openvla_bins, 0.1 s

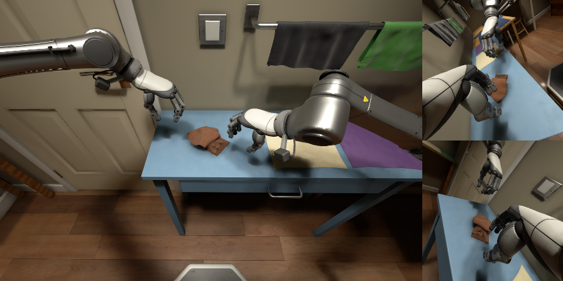R 91 2 531, -17 51 85, -65 -70 29, 52, tips 13 17 134, 25 85 135, 6 86 135, -11 86 132. L -140 -75 558, 0 66 75, -100 6 -5, 38, tips 14 -23 135, 25 -78 135, 7 -78 135, -11 -78 132. Base. Head 0 48. Camera 1329, 0 -67 -75

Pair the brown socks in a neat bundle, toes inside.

122 125 133 128 127 126 109 128 134 127 128 125 128 128 127 128 128 127 128 128 128 128 128 128 128 95 128 128 128 128 128 128 128 128 128 128 128 128 128 128 128 128 128
